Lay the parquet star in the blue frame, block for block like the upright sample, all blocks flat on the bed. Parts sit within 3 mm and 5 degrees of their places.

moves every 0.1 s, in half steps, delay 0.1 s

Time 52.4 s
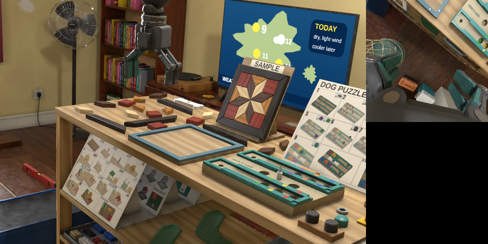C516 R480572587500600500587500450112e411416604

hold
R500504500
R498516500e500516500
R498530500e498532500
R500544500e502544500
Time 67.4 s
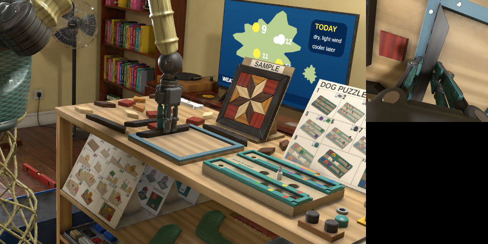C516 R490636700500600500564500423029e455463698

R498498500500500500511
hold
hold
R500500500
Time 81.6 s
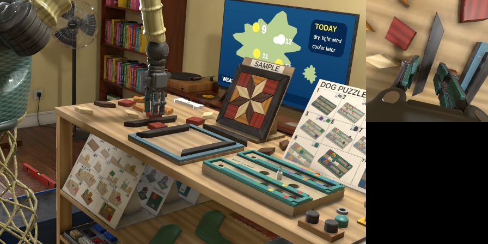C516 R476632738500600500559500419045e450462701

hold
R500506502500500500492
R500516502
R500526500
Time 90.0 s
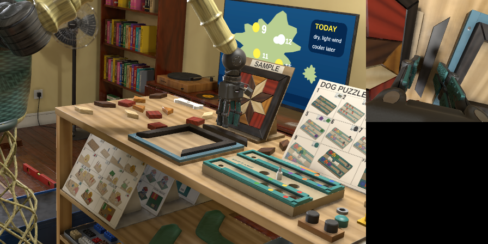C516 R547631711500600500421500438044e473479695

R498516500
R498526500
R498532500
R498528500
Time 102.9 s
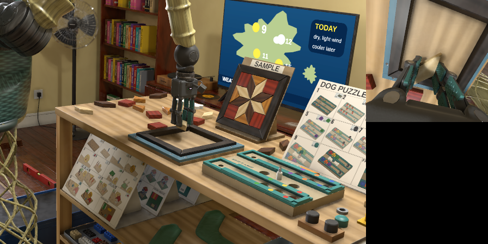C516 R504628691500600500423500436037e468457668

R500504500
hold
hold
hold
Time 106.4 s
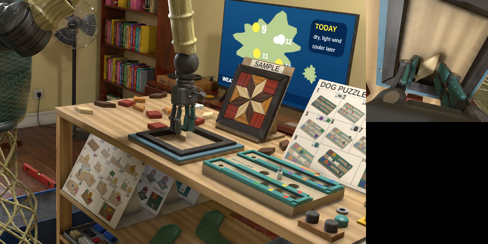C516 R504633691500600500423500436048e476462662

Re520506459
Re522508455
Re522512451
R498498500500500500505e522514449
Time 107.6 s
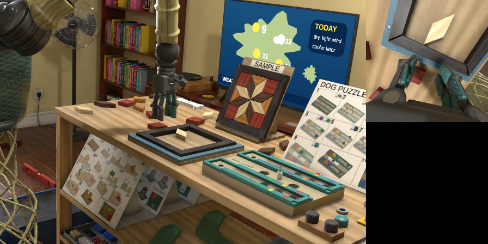C516 R485627709501600500433500426053e473459662

R413498569502482502500e461494571
R413498569500482500500e459496568
R413500569500482500500
R411500565502482502500
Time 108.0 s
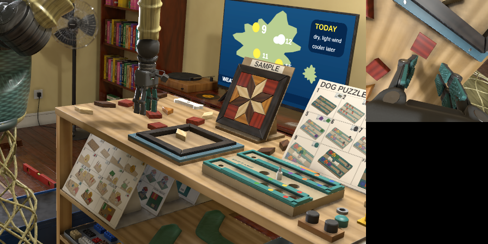C516 R467627724501600499444500417053e463457679

R411500563502482502500
R409500562500480500500e454502558
R410500560500482500500
R410500558502482502500
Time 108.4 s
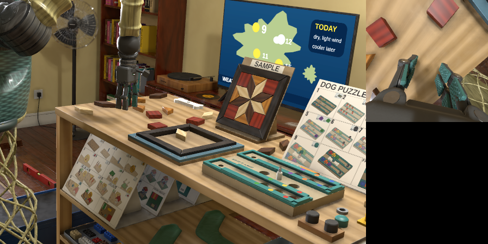C516 R447627738501600499456500410053e451457694

R408498556502482502500
R406498554500482502500e450506546
R404500554500482500500e454510544
R404500552502482500500
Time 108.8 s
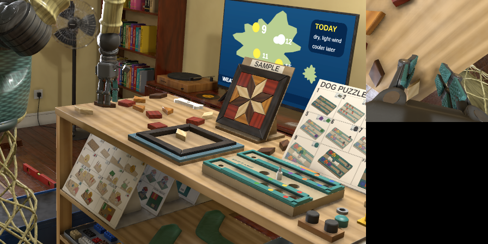C516 R427627750500600499469500405053e439458705

R410504548502482502500e460514540
R418508541500484502500e473520537
R443518528500490502500e479522533
R473524515e483520527
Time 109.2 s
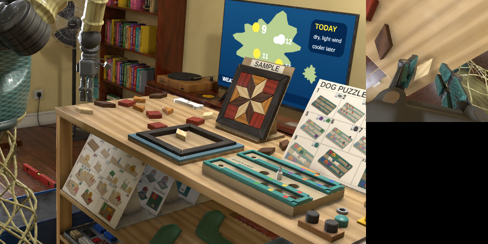C516 R407628760500600500481500402053e430461714

R492518504e493512516
Re500504504
hold
hold
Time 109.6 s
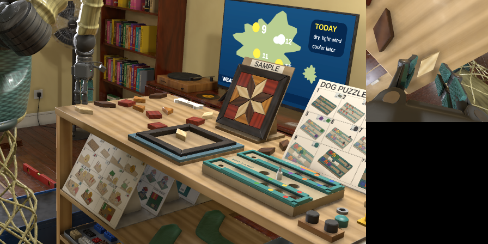C516 R404631762500600500483500401053e427464718

R500500500
hold
hold
R500502498
hold
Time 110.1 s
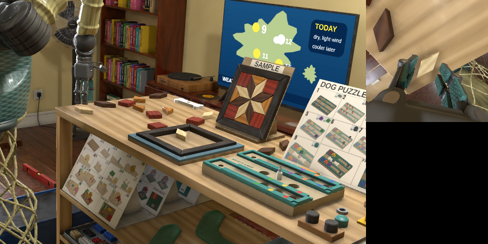C516 R404631762500600500483500401053e427464718

hold
hold
R500506498500498500500
R500516498
R500526500
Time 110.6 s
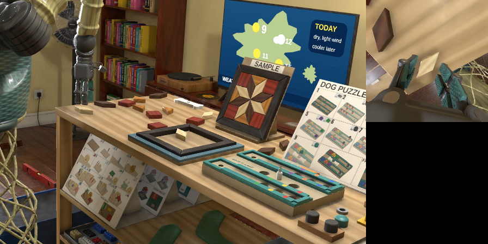C516 R404632761500600500484500401053e427464719

R500530500500498498500
R498526500e485516519
R498518500e493512514
R500510500
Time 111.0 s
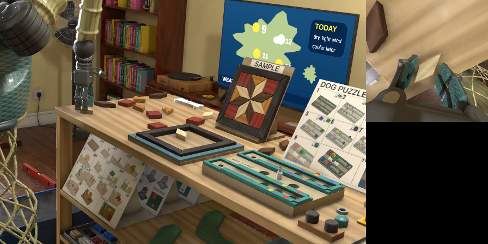C516 R404638761500600500485500401053e424468723

hold
hold
R500500500500500500460
R500500500500500500460
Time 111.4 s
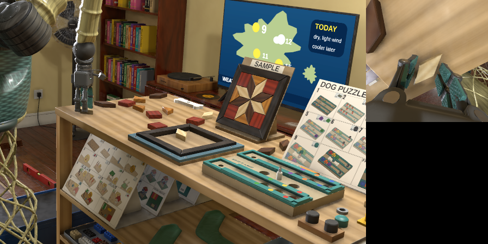C516 R403639761500600500485500401053e423469724

R500500500500500500460
hold
hold
R500498500500500500462
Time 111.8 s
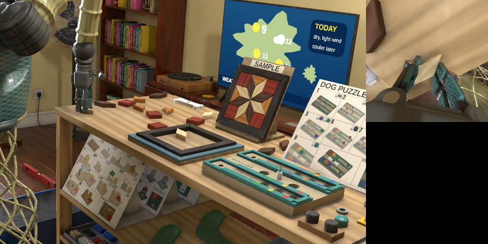C516 R404639761500600500485500401038e423469724

hold
R500486500
R502472498
R510450488500498500500
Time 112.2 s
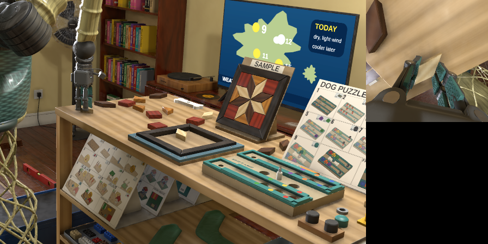C516 R404637761500600500485500401037e424468723

R523434475500494500500e549456436
R546440456500488500500e565458423
R566458439500482502500
R575480429498480502500
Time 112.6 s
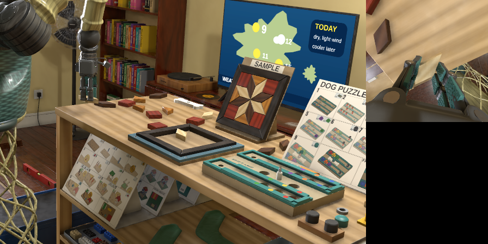C516 R409626756501600501489501401037e432459711

R577492427498480500500e563486436
R577498425498480498500e558490438
R577500425498480498500e557494436
R579500425498478498500e559496432
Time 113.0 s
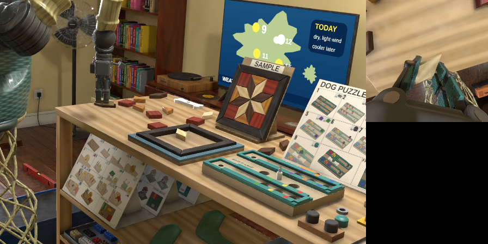C516 R428623739500600500507500400037e447456696

R581500425500478500500e561498426
R579500425500480500500e559500420
R577500425498480498500e559504414
R579500425498478498500e558506408
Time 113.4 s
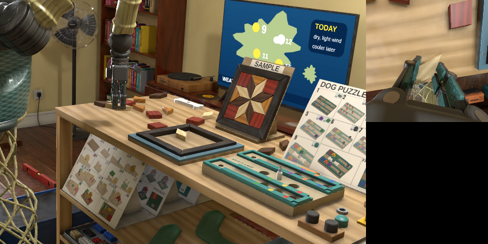C516 R445624722499600501522501403037e461455679

R579500427498478498500e554508402
R579500427498480498500e552512396
R579498427498480498500e546514392
R579498425498480500500e541516388
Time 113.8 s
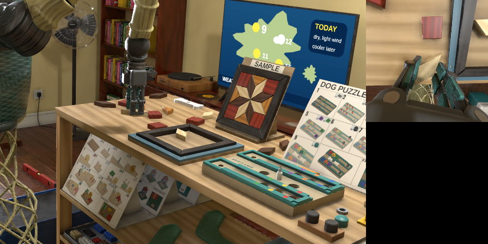C516 R462624707500600501538501407037e474458656

R579500425498480500500e535518385
R579500425498480498500e529522385
R579500429500480498500e520522389
R575500433500480498500e514524400
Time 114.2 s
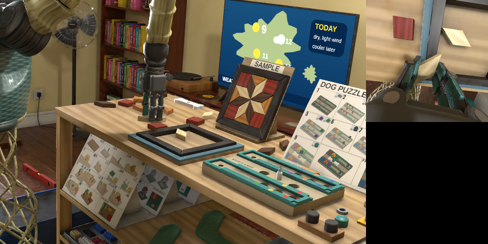C516 R479624690499600501552501414037e482462630

R569504437498482498500e511524414
R558512446498484498500e511524436
R548518458498488498500e510524458
R529522475498494498500e511518486
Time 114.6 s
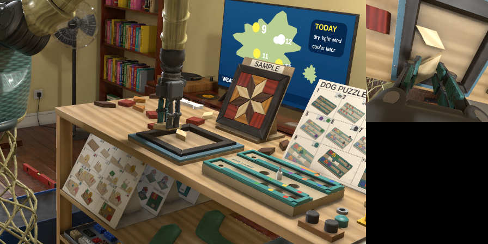C516 R493626678499600501562501422037e486468610

R512522490498498498500
R504514498
hold
hold
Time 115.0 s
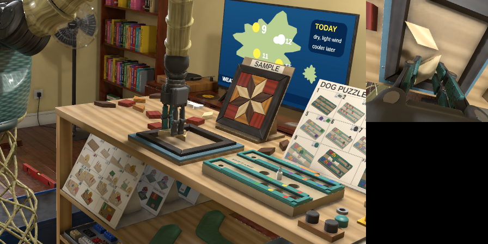C516 R496630675500600500564500423037e488471609

hold
hold
hold
R498498502
